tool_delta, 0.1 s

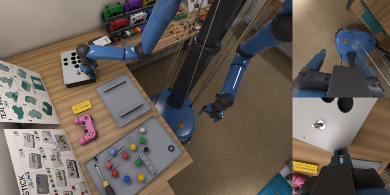R -280 887 624, 0 100 1, 57 -1 82, 15. L 476 942 385, 0 100 0, -89 0 45, 94. Base. Camera 1734, 7 88 47, 100 -8 0

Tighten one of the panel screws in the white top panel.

R500500500500500448500 B500500500
